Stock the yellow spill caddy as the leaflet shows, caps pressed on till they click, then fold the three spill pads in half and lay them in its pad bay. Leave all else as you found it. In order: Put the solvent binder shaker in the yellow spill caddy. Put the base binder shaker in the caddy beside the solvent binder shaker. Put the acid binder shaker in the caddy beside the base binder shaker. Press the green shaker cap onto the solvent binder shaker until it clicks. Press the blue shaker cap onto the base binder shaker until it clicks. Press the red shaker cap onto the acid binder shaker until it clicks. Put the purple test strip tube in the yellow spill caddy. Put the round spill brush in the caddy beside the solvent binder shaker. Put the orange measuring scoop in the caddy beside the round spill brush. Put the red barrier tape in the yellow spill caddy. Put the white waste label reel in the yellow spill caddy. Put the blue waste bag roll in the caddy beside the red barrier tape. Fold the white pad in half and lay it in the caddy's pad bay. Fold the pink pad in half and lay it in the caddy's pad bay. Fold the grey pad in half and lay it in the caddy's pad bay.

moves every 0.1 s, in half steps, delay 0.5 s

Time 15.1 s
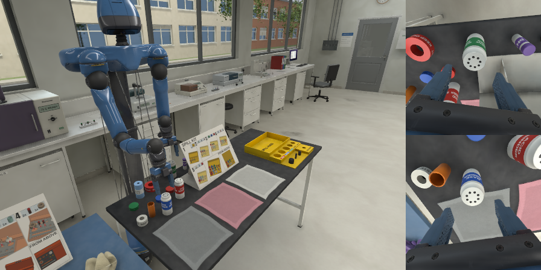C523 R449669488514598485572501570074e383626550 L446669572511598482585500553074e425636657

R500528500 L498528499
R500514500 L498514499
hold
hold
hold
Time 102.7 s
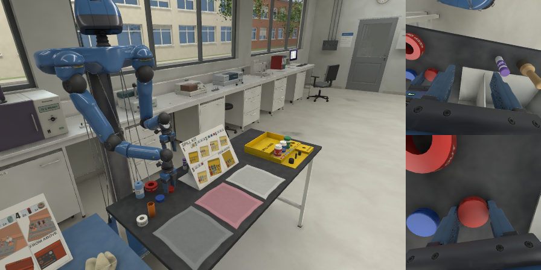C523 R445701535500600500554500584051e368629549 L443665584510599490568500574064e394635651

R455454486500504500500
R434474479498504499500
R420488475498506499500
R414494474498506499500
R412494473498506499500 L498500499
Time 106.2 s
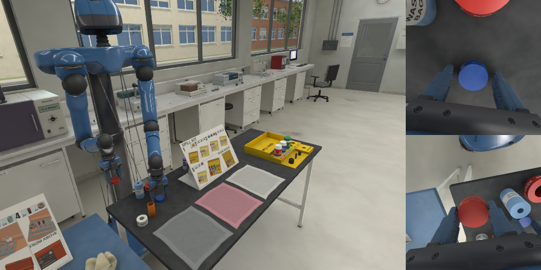C523 R376669514505600495568500573051e318635569 L434702515500600500589500545070e416624590

L500500500500500500460
L500500500500500500460
L500498500500500500460
hold
L499500502500500500460
L500500500500500500460
L500500500500500500490
L500500500500500500490
L500500500500500500490
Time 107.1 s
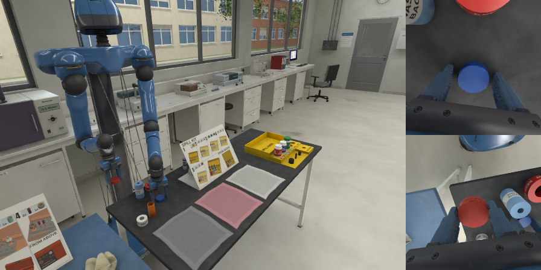C523 R376669514505600495568500573051e318635569 L434702515500600500589500545066e416624590

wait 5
L500480500
L500454500
L500428500
L499412502
L497412510
L493420521502498501500
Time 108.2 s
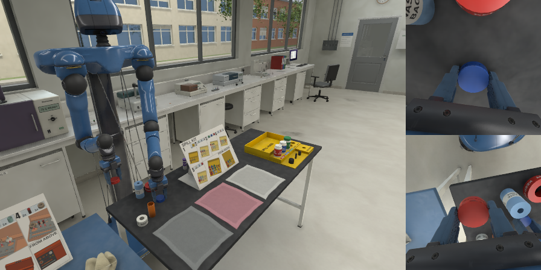C523 R376669514505600495568500573051e318635569 L434702515500600500589500545051e416624590

L485440540500490500500
L477460561498482499500
L472476578497478496500
R499498502 L468484590497476496500
L466488593498476499500
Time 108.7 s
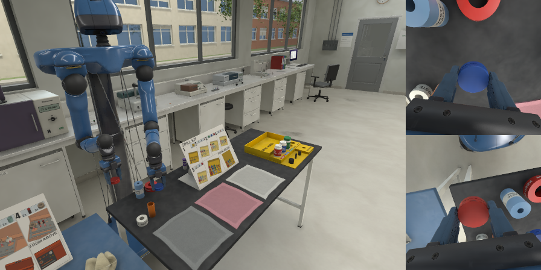C523 R376669514505600495568500573051e318635569 L434681516500600499589500546051e415626594

R501498503 L469490592498476499500
R510500510500498500500 L475490589497478496500
R520500521500494500500 L488492587497480496500
R531498534500490500500 L510494584498486499500
R542496544500490500500 L530494581
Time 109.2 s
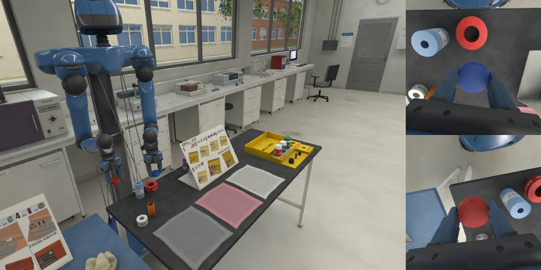C523 R376669514505600495568500573051e318635569 L427672535503600497579500561051e410633610

R546496549501490498500 L547496579
R546496549501488498500 L557498578
R546496549500488500500 L561496576
R544496548502490501500 L558496572
R536498539503492499500 L549498560
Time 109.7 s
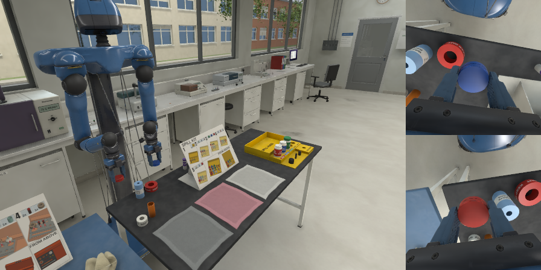C523 R382669520505600495564501577051e317635567 L424669560505600495568501573051e405636634

R524498527501492498500 L535500543
R513498514 L518500521
L506500506
hold
hold
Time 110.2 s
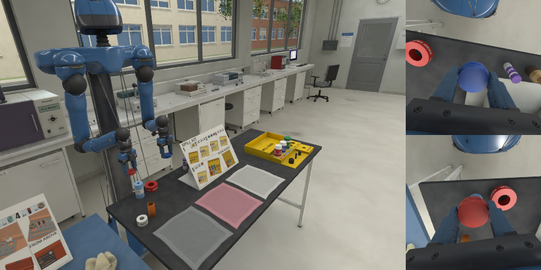C523 R394668533505600495556501583051e319636561 L439668580504600495568501574051e398635647

hold
B500502500
B500506500
B500510500
B500514500
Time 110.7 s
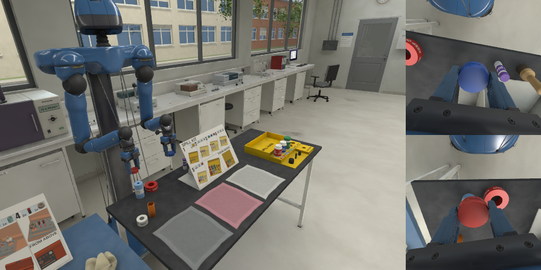C523 R396668536506600496554500584051e321636559 L443668584505600495568500573051e395635648

B500518500
B500522500
B500526501
B500529501
B500532500
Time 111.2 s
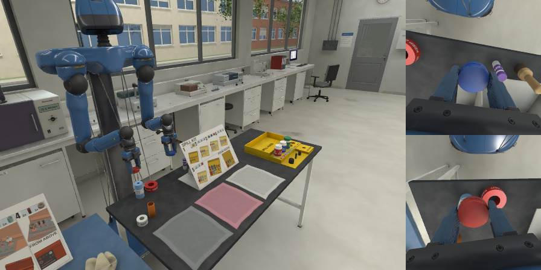C523 R398668537506600496554500584051e322636561 L445668586505600495568500573051e397635650

B500535500
B500539500
B500542500
B499545500
B499547501
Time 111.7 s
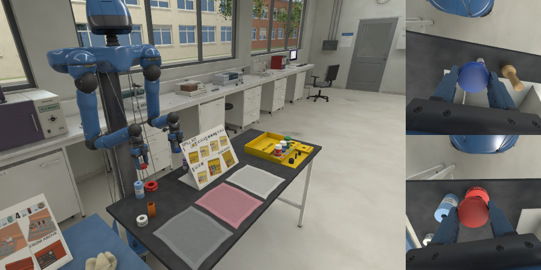C523 R408668548506600496554500584051e331636570 L454668597505600495568500574051e405635659

B500550501
B500552501
B500553500
B500555500
B500557501
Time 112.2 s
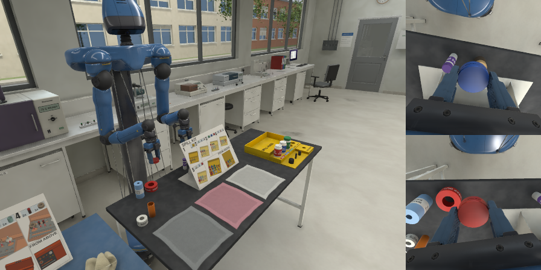C523 R423668565506600496553500584051e346636587 L470668614505600495568500574051e420635676

B500558501
B500558500
B499559500
B499560501
B500560501
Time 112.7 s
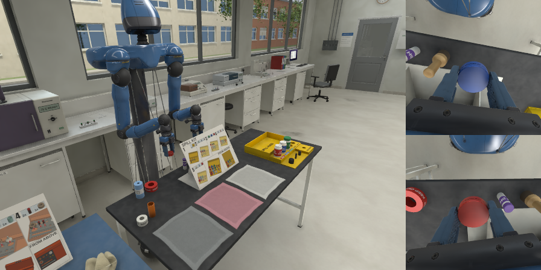C523 R444668587506600496553500585051e365636608 L490668636505600495568500574051e440635697

B500559501
B500559500
B500558500
B500557501
B499556501
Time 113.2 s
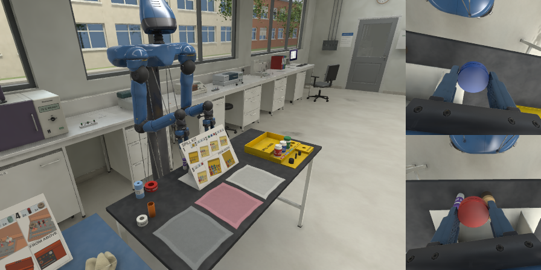C523 R466668612506600496553500585051e388636633 L512668661505600495567500574051e461635722

B499555500
B500553500
B500550501
B500548501
B500546500
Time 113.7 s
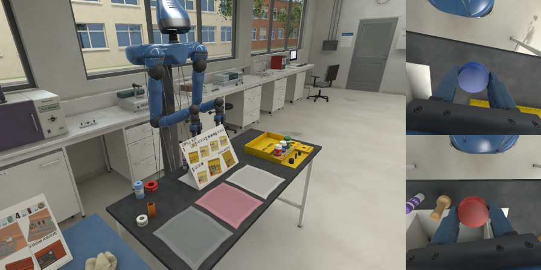C523 R488668636506600496553500585051e410636657 L534668685505600495567500574051e483635746

B500544500
B500541501
B500537501
B500534500
B499531500
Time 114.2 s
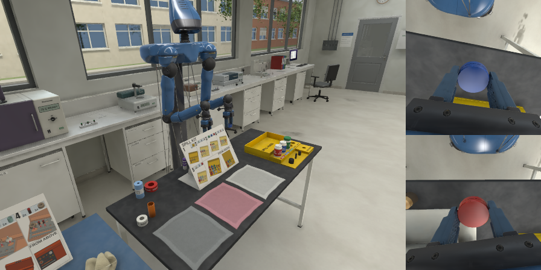C523 R507668657506600496553500585051e429636678 L553668707505600495567500574051e503635768

B499527500
B500523500
B500520500
B500516500
B500512500
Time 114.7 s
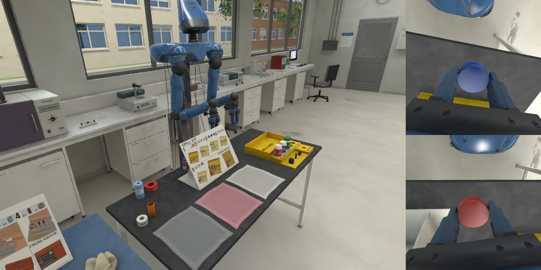C523 R521668673506600496553500585051e444636695 L567668723505600495567500574051e517635784

B500508500
hold
B502500500
B508500500
B516500501
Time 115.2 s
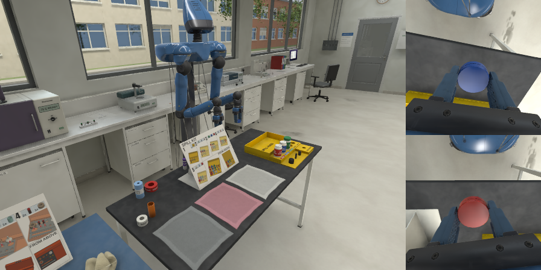C523 R529668682506600496553500585051e452636704 L575668731505600495567500574051e525635794

B523500501
B529500500
B534501500
R504502498502500501500 B537501501
R500500500 B537500501
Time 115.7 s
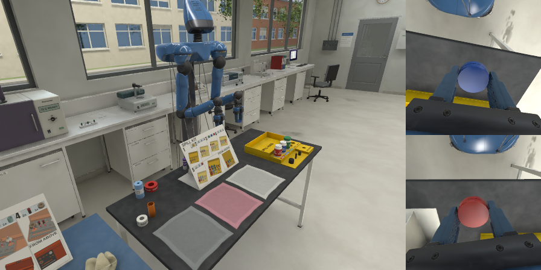C523 R530668682507600496553500585051e454636705 L576668731505600495567500574051e528635794

B536500500
B534500500
B531500500
B526500501
B519500501
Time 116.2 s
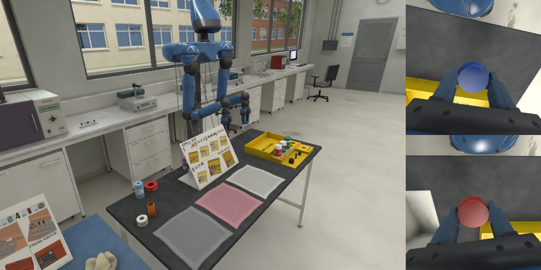C523 R545668670506600496552500585051e467636694 L591668719505600495567500575051e540635784

B512500500
hold
hold
hold
hold
